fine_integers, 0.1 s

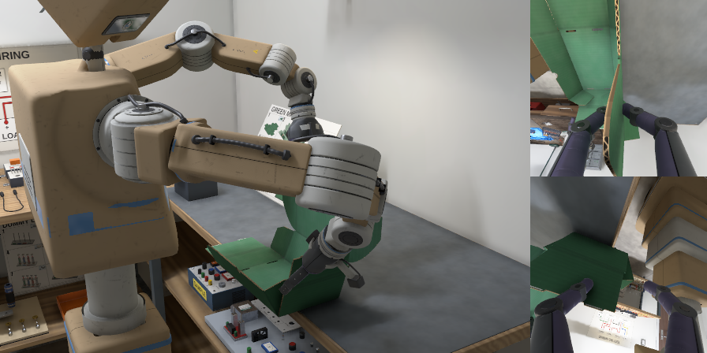R 333 -194 123, -2 69 -73, -93 -28 -23, 74, tips 0 -46 146, 0 45 147. L 499 37 228, -7 -39 -92, 100 2 -8, 0, tips 0 11 144, 0 -2 144. Base. Camera -185 -1086 659, 42 85 -30, 89 -45 -2
33325,-19418,12349,-20417,13835,5775,7416,0,-4572,14601,0,4504,14667,49876,3663,22829,19902,20688,-4909,0,0,1079,14392,0,-185,14361,0,0,0

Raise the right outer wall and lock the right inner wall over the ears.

33230,-16964,13304,-21416,14517,4972,7506,0,-4586,14587,0,4509,14656,49666,3546,22446,19928,20715,-4972,0,0,-1331,13075,0,3027,12034,-2,-2,0
